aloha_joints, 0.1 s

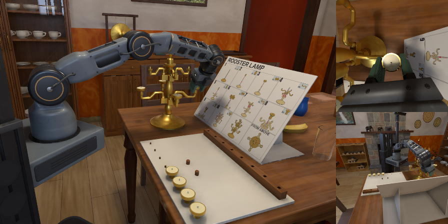R joints 35 61 42 31 81 -99, 623 -274 934, 26 45 -86, 85 -53 -2, 38. Torso joints 454. Base. Camera -406 -669 1211, 83 44 -35, 48 -88 4
[0.608, 1.070, 0.732, 0.544, 1.417, -1.724, 0.41, 0.454, 0.000, 0.000, 0.000]

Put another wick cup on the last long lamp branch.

[0.607, 1.070, 0.734, 0.543, 1.416, -1.725, 0.56, 0.454, 0.000, 0.000, 0.000]
